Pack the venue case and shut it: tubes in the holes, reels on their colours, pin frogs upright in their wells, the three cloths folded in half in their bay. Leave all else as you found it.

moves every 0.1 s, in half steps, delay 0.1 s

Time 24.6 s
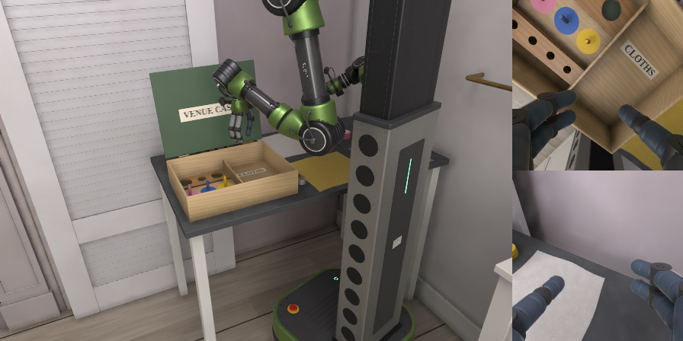C528 R562623665446550568565474571069t500456646i512543647m488543647e609600551 L485625560499600500548501588043t500531646i512470647m488470647e542601496

B523466517
B517474513
B511483508
hold
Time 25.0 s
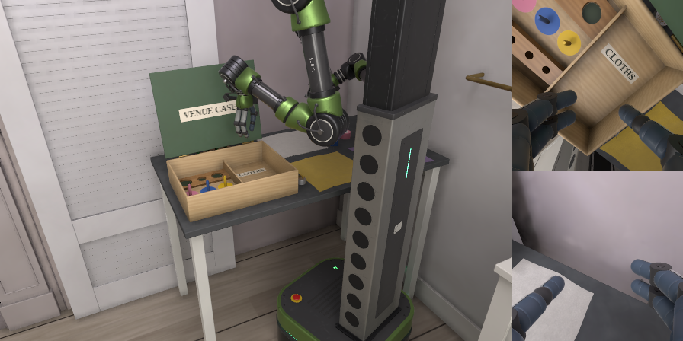C528 R560623679443550565562474574069t500456646i512543647m488543647e613600569 L488625571500600500544501590043t500531646i512470647m488470647e549601512

hold
hold
hold
hold
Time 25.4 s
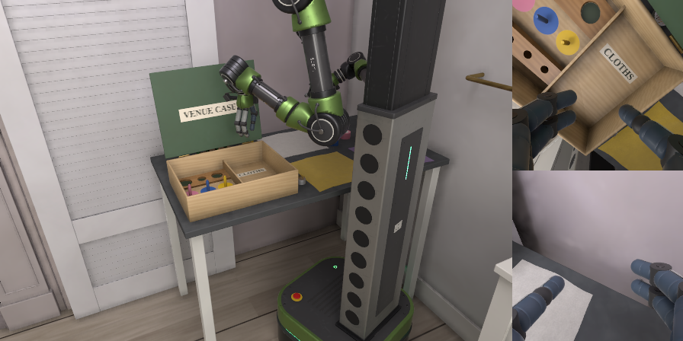C528 R560623679443550565562474574069t500456646i512543647m488543647e614600571 L488625570500600500543500590043t500531646i512470647m488470647e550601514

hold
hold
hold
hold
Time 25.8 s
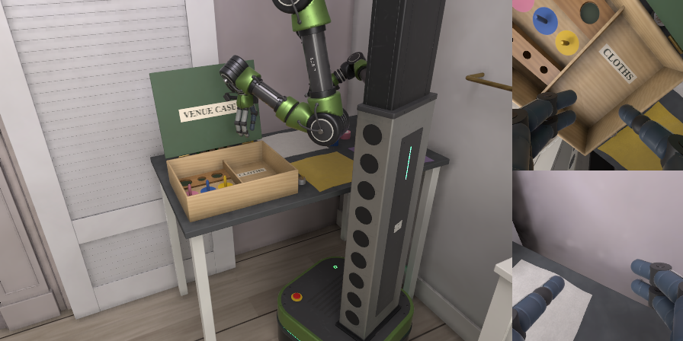C528 R560623680443550565562474574069t500456646i512543647m488543647e614600571 L489625571500600500544500590043t500531646i512470647m488470647e549601513

hold
R495498496498498501500t500507500i500493500m500493500 L490500499501500502500
R488498496498496504500t500512500i500488500m500488500 L478500502501500506500
R477496493496492505500t500512500i500488500m500488500 L452500506504502514500
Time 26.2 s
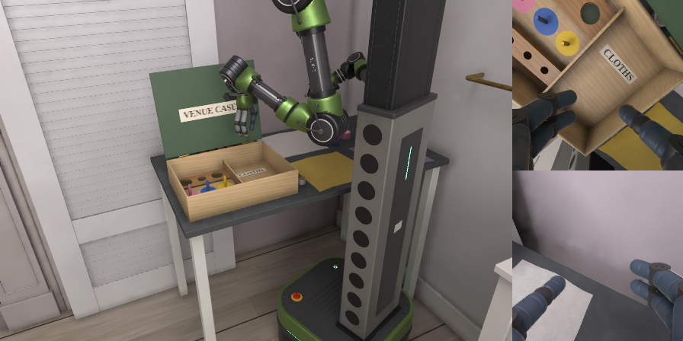C528 R560623679442550565562475575063t500459646i512540647m488540647e614600571 L488625571499600500544500590043t500531646i512470647m488470647e549601514

R465494488493490509500t500503499i500497499m500497499 L430500507505502520500
R453492484493486511500t500514497i500489498m500489498 L407498505507502526500
R442490481489482513500t500504499i500497499m500497499 L392498502505500532500
R438490479489480513500t500513497i500490498m500490498 L383494496505500535500
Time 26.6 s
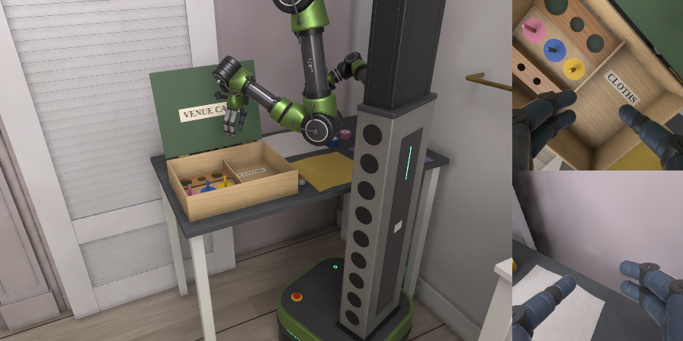C528 R553622677436549559558481579039t500472644i512528646m488528646e615601574 L475625572487599503544503590043t500531646i512470647m488470647e546603517

R435488478489480513500t500497501i500501501m500501501 L382492490502500534500
R435490478490480515500 L382490482502500534500
R434490476492478514500t500494502 L383488477499500533500
R433490475491478512500 L385488469497498534500
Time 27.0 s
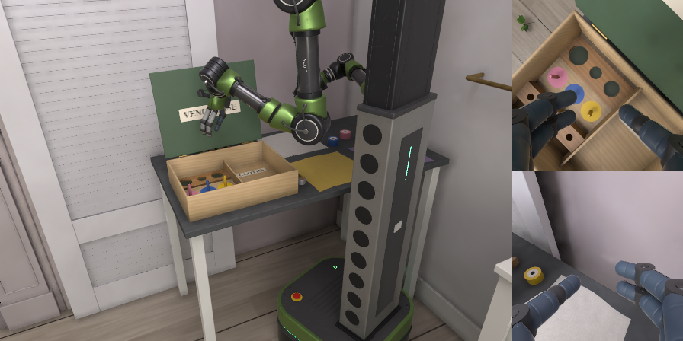C528 R542620674426547548549490586038t500473645i512527646m488527646e616602579 L454624571468595505543509590043t500531646i512470647m488470647e538604522

R432488473490478511500 L387486460495498534500
R431488474492478510500 L392486453494496532500
R432490473493478509500 L394484447492496533500
R431490471495476508500 L398484440491496531500
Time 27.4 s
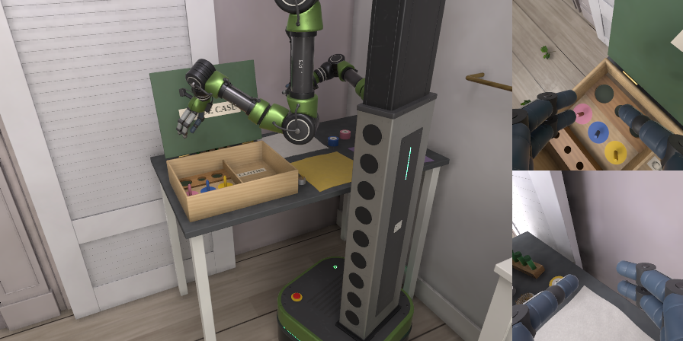C528 R529618669417544536538497592040t500471645i512528646m488528646e616603586 L434622564451587502539520590043t500531646i512470647m488470647e531605526

R433490470496478505500 L401484433488496531500
R431490471499478503500 L408484425487494529500
R431490471500478500500 L412486420484494528500
R430492470500476500500 L417488412483494526500
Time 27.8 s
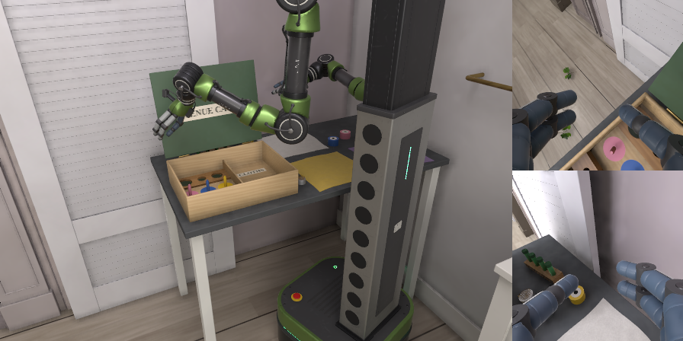C528 R517617664413542524526500597040t500471645i512528646m488528646e614604593 L416619553437577496532532589043t500531646i512470647m488470647e525605527

R432490469500476500500 L424490408481494523500
R432492469500478500500 L429492402480492521500
R432490469500478500500 L436492398480492521500
R432492469500478500500 L442492392479492520500
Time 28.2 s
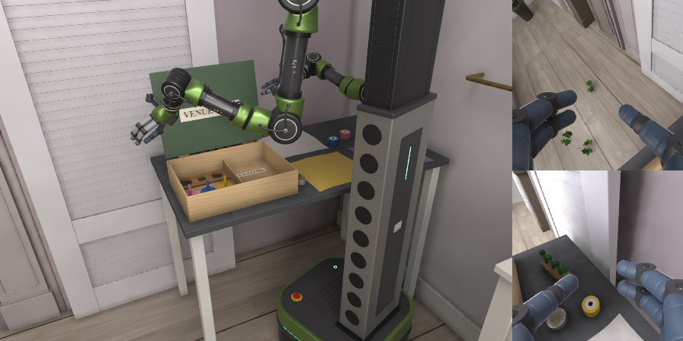C528 R505616659410543512513500599040t500471645i512528646m488528646e609605601 L402618537427567485524545586043t500531646i512470647m488470646e519604527

R432490469498478501500 L448492391478492518500
R434492468498478501500 L455494387475490517500
R435492469500478500500 L460492387475490517500
R438492470501478502500 L468494384476490514500
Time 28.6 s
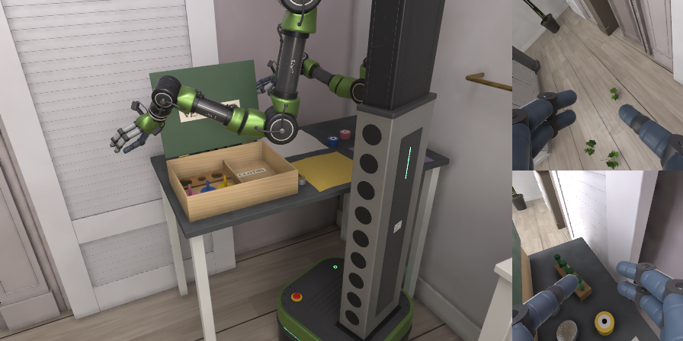C528 R492614653410543500500500600040t500471645i512528646m488528646e603604608 L392616518421556474514558580043t500531646i512470647m488470646e515604525

R441492472501480502500 L473492381475490513500
R452494475500484500500 L480494381474490511500
R462494479500486500500 L486496380473490509500
R475496485500490500500 L492496379473490509500
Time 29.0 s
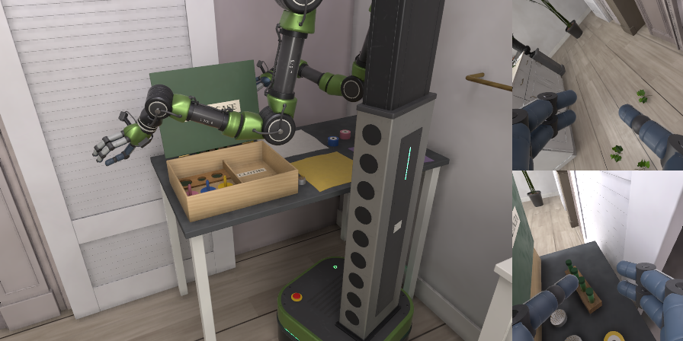C528 R482614649410542490489500599040t500471645i512528646m488528646e595602614 L387615497419545462506570571043t500531646i512470647m488470646e512603523

R485496490 L498498377474490507500
L506498378473490505500
R499498498 L513500378474490504500
L518502379473488502500
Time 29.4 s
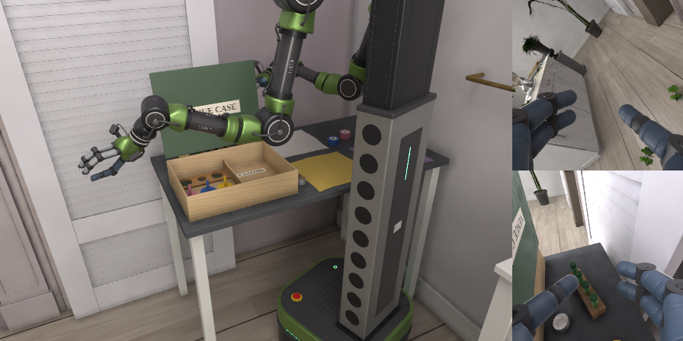C528 R479613647410542487485500599040t500471645i512528646m488528646e592602616 L386615476420535451499580559043t500531646i512470647m488470646e510603520

L524504381472488500500
L529504389474490499500
L531506397476490498500
L530506414480492498500
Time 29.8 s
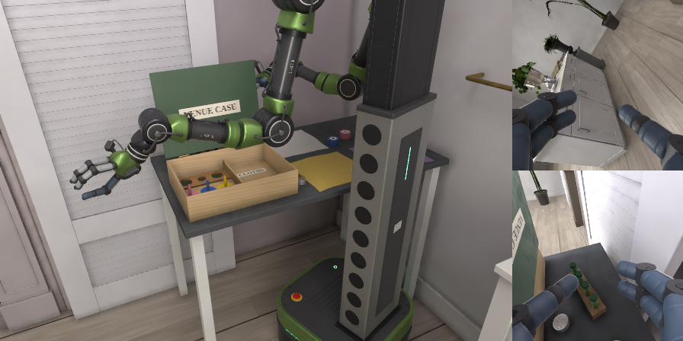C528 R479613647410542487485500599040t500471645i512528646m488528646e591602616 L389616456423526442496589546043t500531646i512470647m488470646e509602517

L527506432485492498500
L522504454489496497500
L515502470
L510500485497498499500
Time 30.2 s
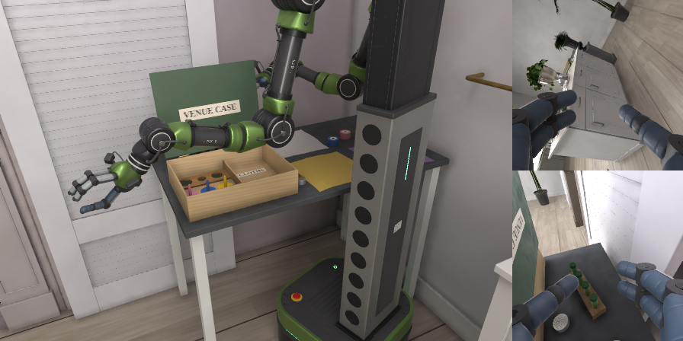C528 R479613647410542487485500599040t500471645i512528646m488528646e591602616 L393617444425522437495593538043t500531646i512470647m488470646e509602515

hold
hold
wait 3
R505498501
L505496501
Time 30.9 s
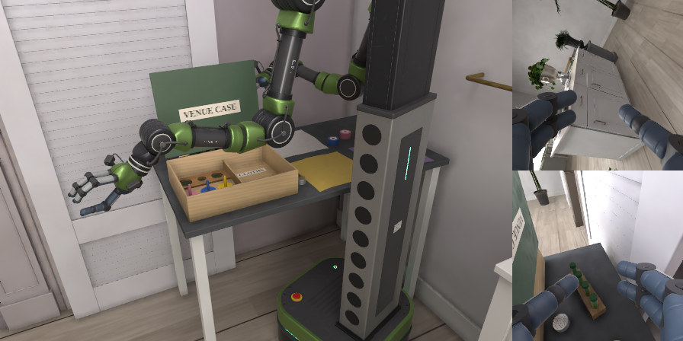C528 R479613647410542487485500599040t500471645i512528646m488528646e591602616 L394617443426522436495593537043t500531646i512470647m488470646e509602515

hold
hold
R504500500
hold
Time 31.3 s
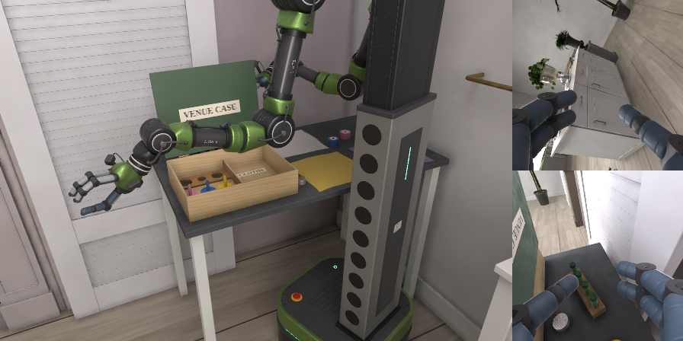C528 R479613647410542487485500599040t500471645i512528646m488528646e591602616 L394617443426522436495593537043t500531646i512470647m488470646e510602515

hold
R503502501 L502500499
R503510501e497512502 L502510499e500512500
R503526501e497526502 L503524501e500528500
R503542501e498542501 L503542501e500544500
R502556499e498550501 L503554501e501550502
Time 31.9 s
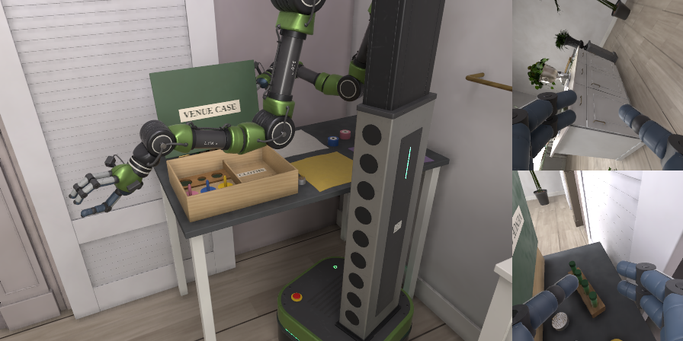C528 R479615647410542487485500599040t500471645i512528646m488528646e592603616 L394619443426522436495593537043t500531646i512470647m488470646e510604515

R502560499e498552501 L503560501e501552502
R503558498e498552501 L503556501e501552502
R504552500e498552501 L503552501e500552500
R504550500e498552501 L503550498e500552500
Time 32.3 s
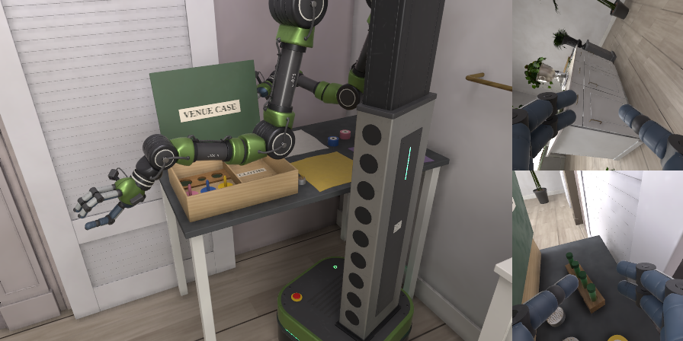C528 R479625647410542487485500599040t500471645i512528646m488528646e592612616 L394629443426522436495593537043t500531646i512470647m488470646e510613515

R503550501e498552501 L503550498e500552500
R503550501e497552502 L503548498e500552500
R503550501e497552502 L503550501e500552500
R503550501e498552501 L503550501e500552500
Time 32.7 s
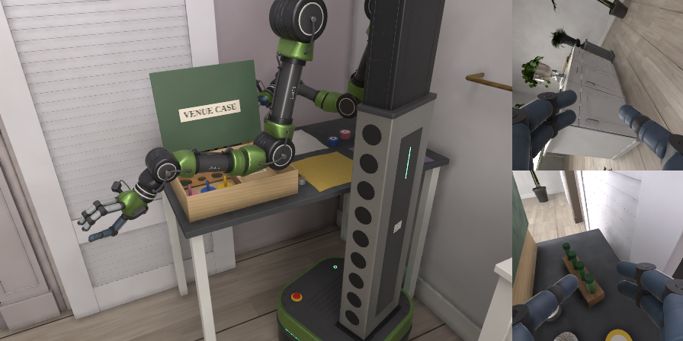C528 R479634647410542487485500599040t500471645i512528646m488528646e592621616 L394638443426522436495593537043t500531646i512470647m488470646e510622515

R502550499e498552501 L503550501e500552500
R503550498e498552501 L503548501e500552500
R503546498e498552501 L503544501e500552500
R504536500e497550502 L502536499e497552499
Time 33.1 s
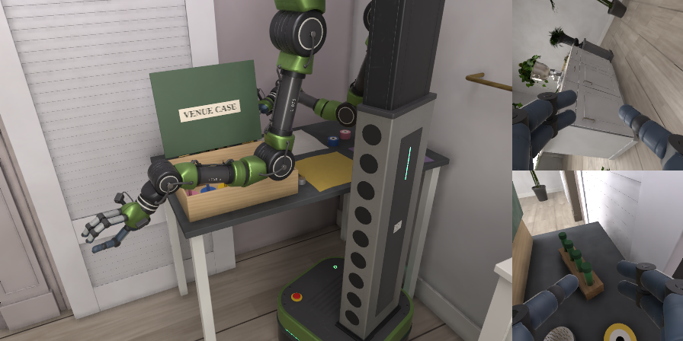C528 R479643647410542487485500599040t500471645i512528646m488528646e592630616 L394647443426522436495593537043t500531646i512470647m488470647e510631515

R503522501e498534504 L502520499e497536499
hold
hold
hold
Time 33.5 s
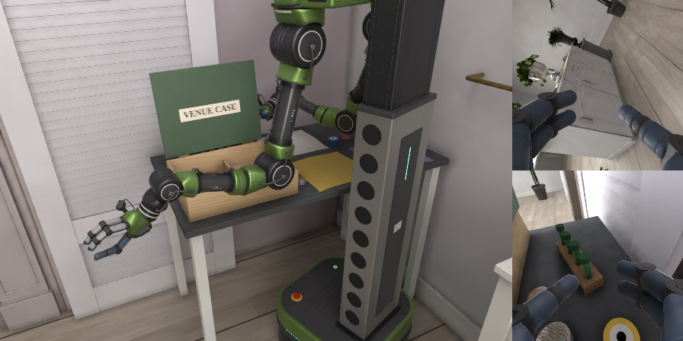C528 R479648647410542487485500599040t500471645i512528646m488528646e592637616 L394652443426522436495593537043t500531646i512470647m488470646e510637515

hold
R501504497500498500500 L503500501
R496508493500496500500 L503500501
R490518487500494500500
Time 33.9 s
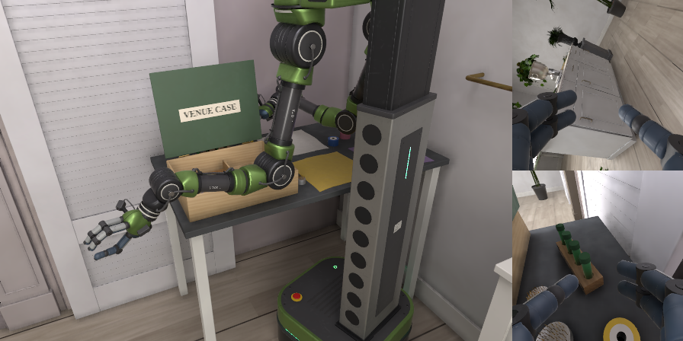C528 R479649647410542486485500599040t500471645i512528646m488528646e591637617 L394652443426522436495593537043t500531646i512470646m488470646e510637515

R481528481500492500500
R474536476500492500500
R467542473500490500500
R463544473
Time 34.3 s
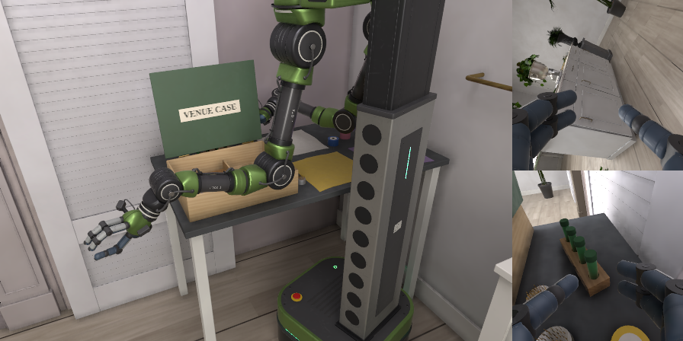C528 R475653644411542482480500598040t500471645i512528646m488528646e589636617 L394652443426522436495593537043t500531646i512470647m488470647e510637515

R458542476
R455536480500498500500
R457530484
R462522488
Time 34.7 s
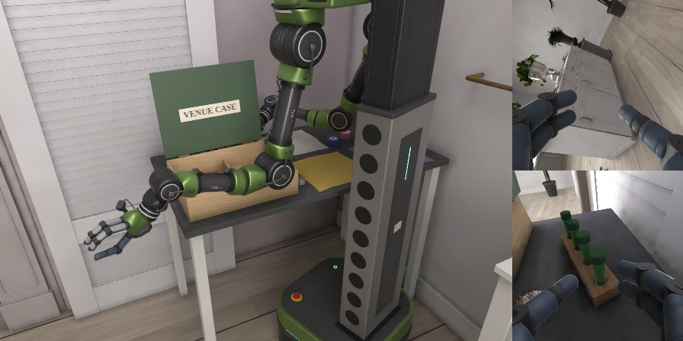C528 R468661640412542479477500597040t500471645i512528646m488528646e584634619 L394652443426522436495593537043t500531646i512470647m488470646e510637515

R470518493
R477512497
R487508498
R493502500
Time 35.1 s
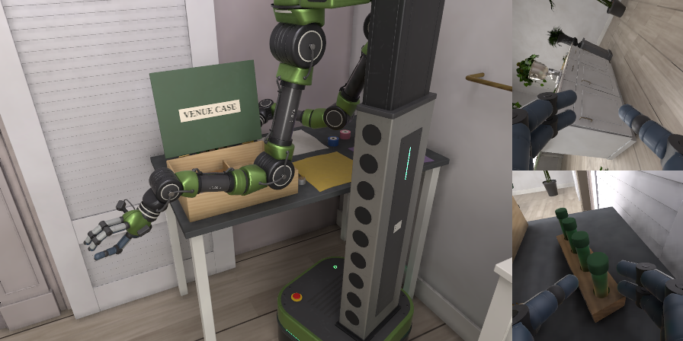C528 R462664639412543479477500597040t500471645i512528646m488528646e580633620 L394652443426522436495593537043t500531646i512470647m488470646e510637515

hold
hold
hold
Rt500504500i500496500m500496500
Rt500505500i500495500m500495500
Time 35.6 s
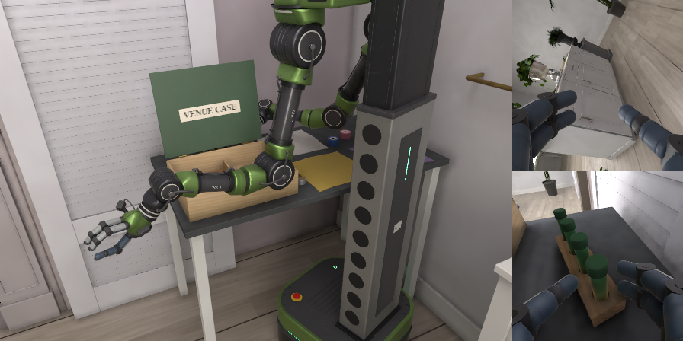C528 R461664639412543479477500597040t500471645i512528646m488528646e579632621 L394652443426522436495593537043t500531646i512470647m488470646e510637515

hold
Rt500505500i500495500m500495500
Rt500505500i500495500m500495500
Rt500505500i500495500m500495500
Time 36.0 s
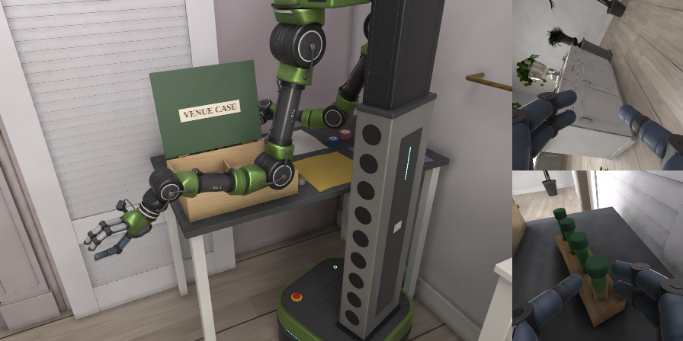C528 R461664639412543479477500597028t500477645i512522646m488522646e579632621 L394652443426522436495593537043t500531646i512470647m488470646e510637515

Rt500505500i500495500m500495500
Rt500505500i500495500m500495500
Rt500505500i500495500m500495500
Rt500505500i500495500m500495500
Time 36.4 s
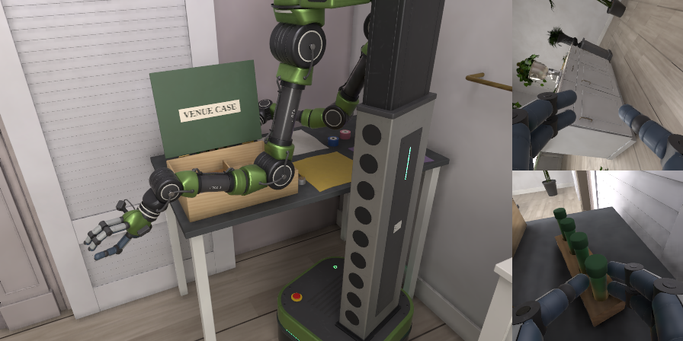C528 R461664639412543479477500597016t500483645i512516647m488516647e579632621 L394652443426522436495593537043t500531646i512470647m488470647e510637515

Rt500499500i500495500m500498500
Rt500503499i500498499m500498499
Rt500508497i500495498m500494498
Rt500514494i500493496m500491496
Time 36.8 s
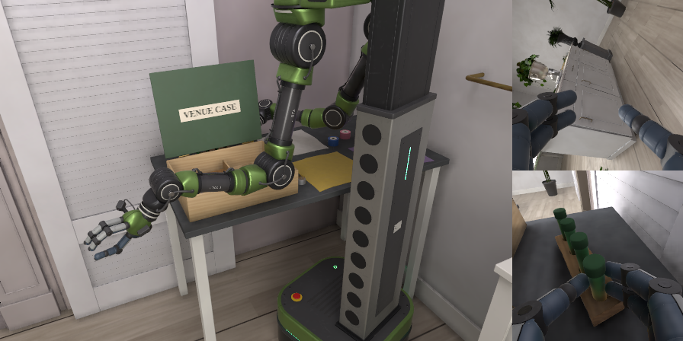C528 R461664639412543479477500597013t500484646i512514647m488515647e579632621 L394652443426522436495593537043t500531646i512470647m488470646e510637515

Ri500491496
Rt500512495i500490496m500490496
hold
Rm500489496
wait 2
R504492500
R504482500
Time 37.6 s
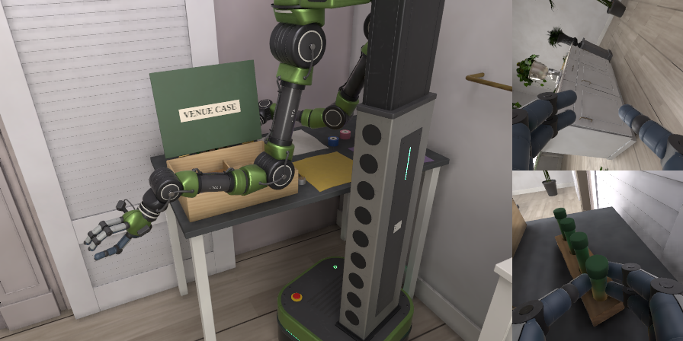C528 R461664639412543479477500597011t500486644i512514646m488514646e579632621 L394652443426522436495593537043t500531646i512470647m488470646e510637515

R503464501
R505450501
R526442512498506501500
R554444524498512501500
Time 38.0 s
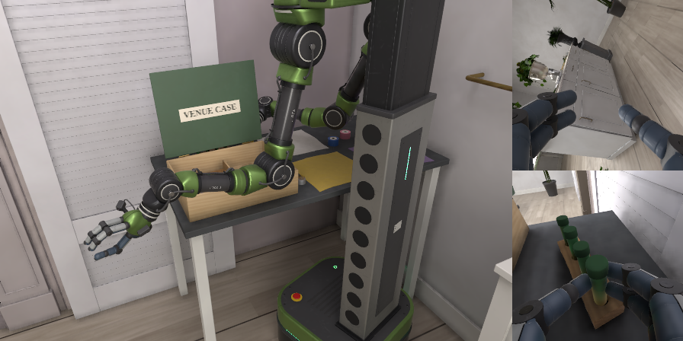C528 R461660639412543479477500597011t500486644i512514646m488514646e579632620 L394652443426522436495593537043t500531646i512470647m488470647e510637515

R583454537498518501500
R602464541500520500500
R614472539501524502500
R620474528501528502500
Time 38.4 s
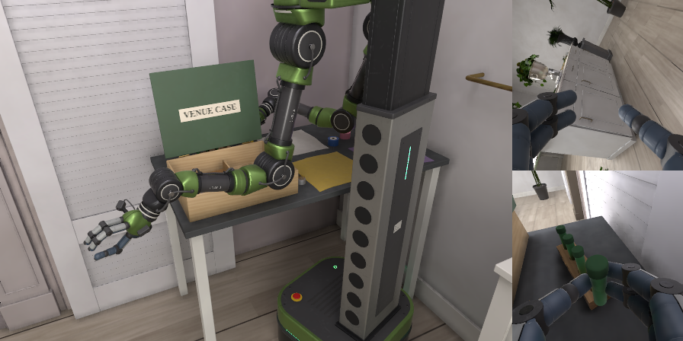C528 R473651644410543487486501599011t500486644i512514646m488514646e589636617 L394652443426522436495593537043t500531646i512470647m488470647e510637515

R621478507500530500500
R619478484500530500500
R611478456500526500500
R600474433501522502500
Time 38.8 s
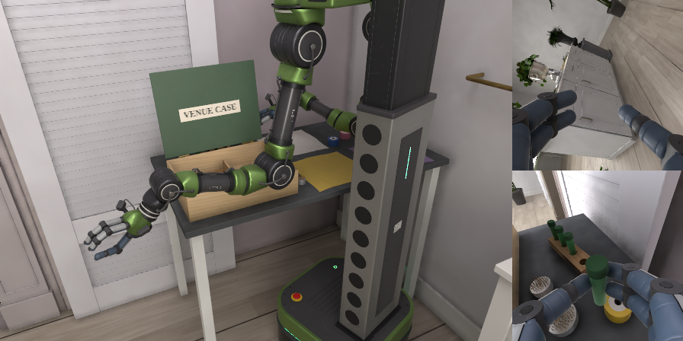C528 R493647647410543502503500600011t500486644i512514646m488514646e606640605 L394652443426522436495593537043t500531646i512470647m488470646e510637515

R586470413501516502500
R575468403498510501500
R561468396498504501500
R546468390498496501500
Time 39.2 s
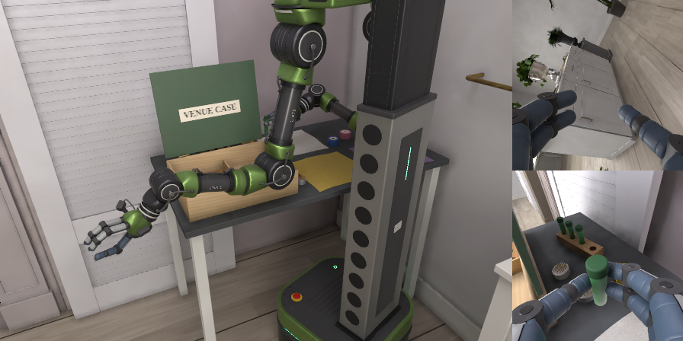C528 R509643634410543513514500599011t500486644i512514646m488514646e624638588 L394652443426522436495593537043t500531646i512470647m488470646e510637515

R524470385501486502500
R505472385501478502500
R488476383500472500500
R478482382498470501500
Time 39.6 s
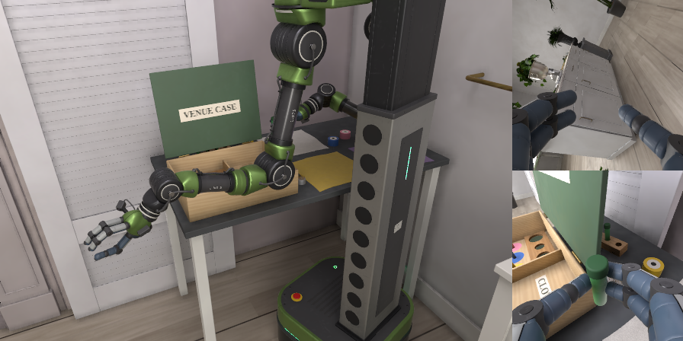C528 R514638614410542508509500600011t500486644i512514646m488514646e637634584 L394652443426522436495593537043t500531646i512470647m488470646e509637515

R469488383498468501500
R465494383498466501500
R459498385500466500500
R452500386500466500500
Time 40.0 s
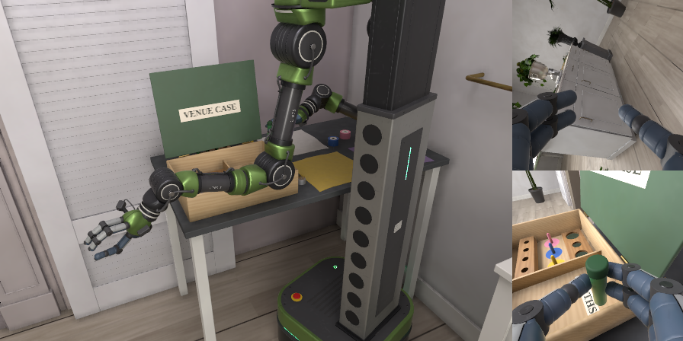C528 R509635594410542492491500600011t500486644i512514646m488514646e637635593 L394652443426522436495593537043t500531646i512470647m488470646e510637515

R446500390500468500500
R437500396498470501500
R428500401498474501500
R420500406498478501500
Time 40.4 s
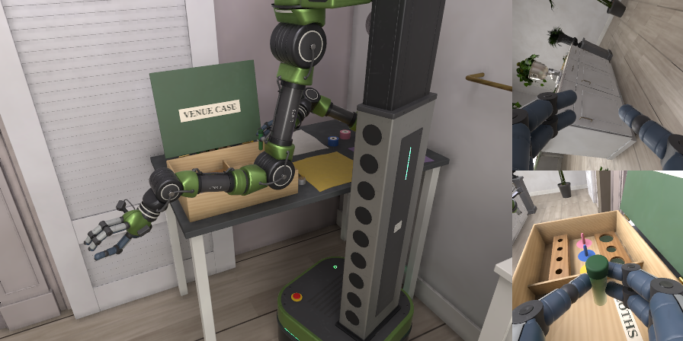C528 R500635574413542476473500596011t500486644i512514646m488514646e625639599 L394652443426522436495593537043t500531646i512470647m488470646e510637515

R413502410500482500500
R409504415500484500500
R406506417500486500500
R405508420500488500500
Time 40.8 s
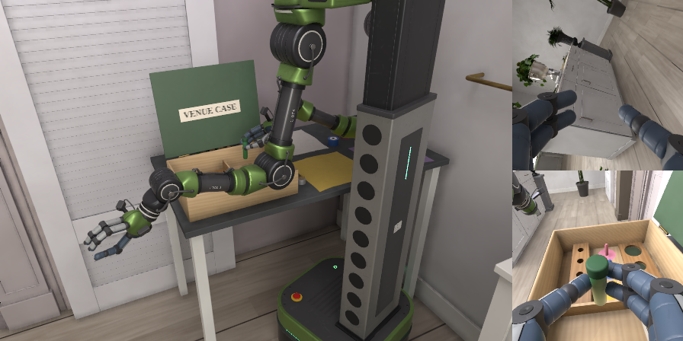C528 R485636558416542466462500593011t500486644i512514646m488514646e607640600 L394652443426522436495593537043t500531646i512470647m488470647e510637515

R403512421500490500500t500510497i500489496
R402514423500492500500
R402516426500492500500
R403520428
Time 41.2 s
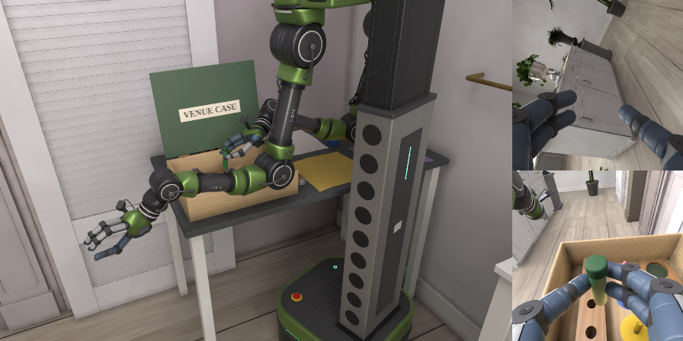C528 R468638544418542461457500590011t500486645i512514646m488514646e588637597 L394652443426522436495593537043t500531646i512470647m488470647e510637515

R410528435
R419538444
R435542458
R451542469t500512495i500491496
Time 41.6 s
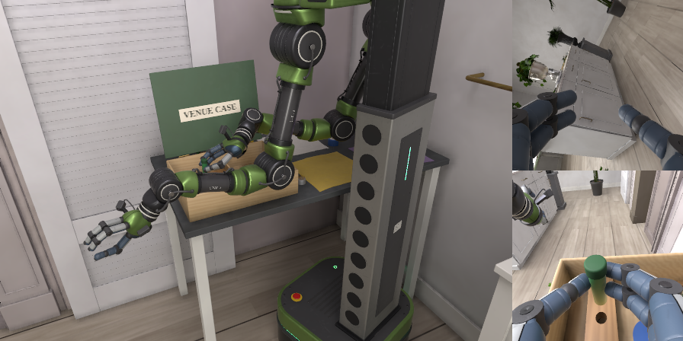C528 R452643532419542459454500589011t500485645i512513646m488514646e573632591 L394652443426522436495593537043t500531646i512470647m488470646e510637515

R467532480
R479522489
R490510495
hold
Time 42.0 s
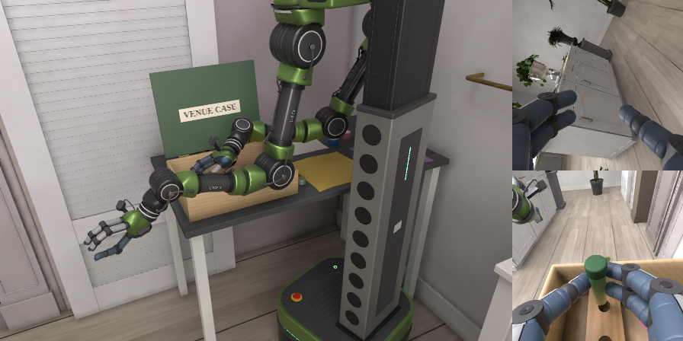C528 R445649528419542459455500589011t500486645i512513646m488514646e566628589 L394652443426522436495593537043t500531646i512470647m488470647e510637515

hold
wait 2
R501502502
R501506502501500497500
R501510502
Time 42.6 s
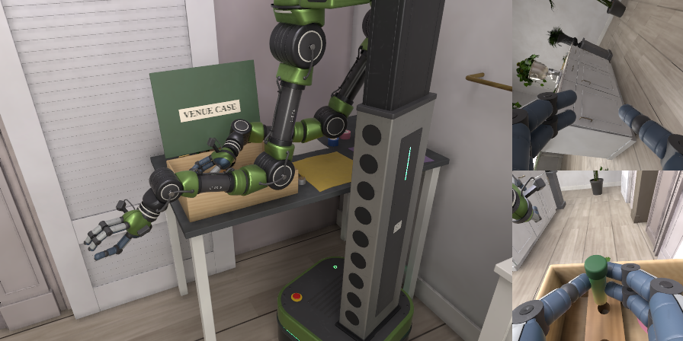C528 R444650528419542459455500589011t500486645i512513646m488514646e565628588 L394652443426522436495593537043t500531646i512470647m488470647e510637515

R500512500502500496500
R498514501502500496500
R498512501502500496500
R501510502
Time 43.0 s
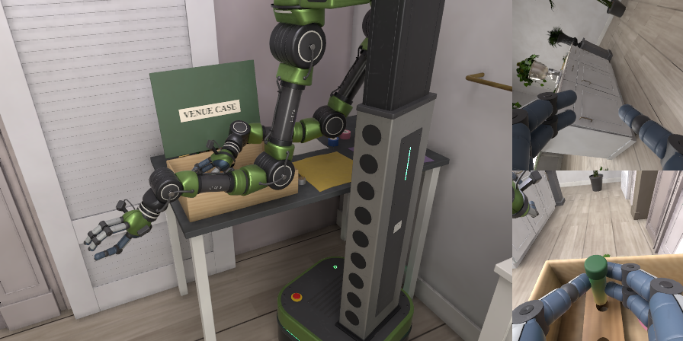C528 R444653528420545459455500589011t500486645i512513646m488514646e564627588 L394652443426522436495593537043t500531646i512470647m488470647e510637515

R501508502501500497500
hold
hold
hold
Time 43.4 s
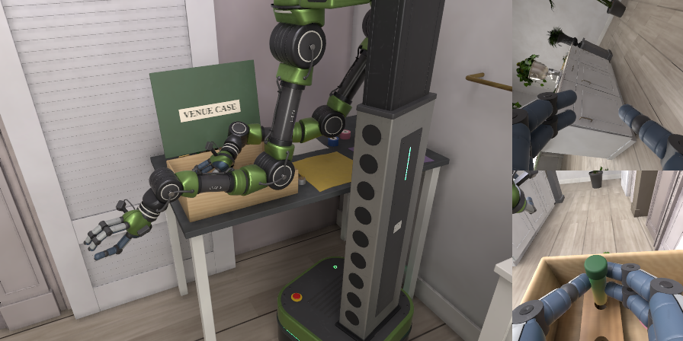C528 R443654528421546459455501589011t500486645i512513646m488514646e563626588 L394652443426522436495593537043t500531646i512470647m488470646e510637515

R504500500
R504502500
R504506500
R504510500
R503514501
R503518501
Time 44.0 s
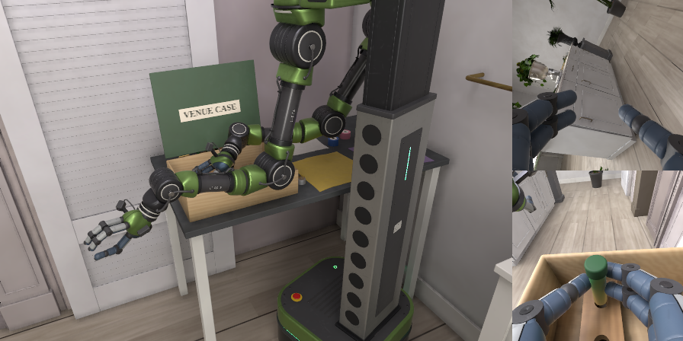C528 R444655528421546459455501589011t500486645i512513646m488514646e563627588 L394652443426522436495593537043t500531646i512470647m488470646e510637515

R502518499
R502518499
R503516501
R503516501
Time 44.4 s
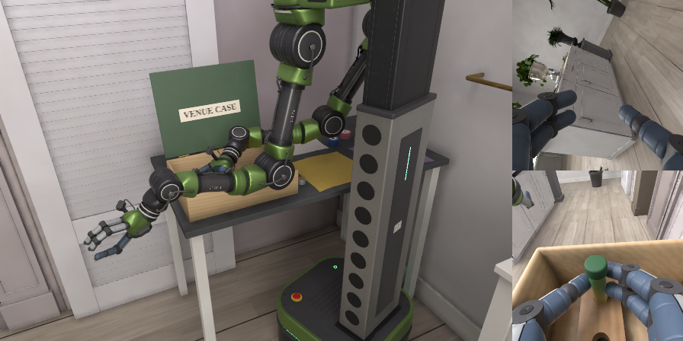C528 R444659528421546459455501589011t500486645i512513646m488514646e563626588 L394652443426522436495593537043t500531646i512470647m488470647e510637515

R503512501
R504510500
R502506499
hold
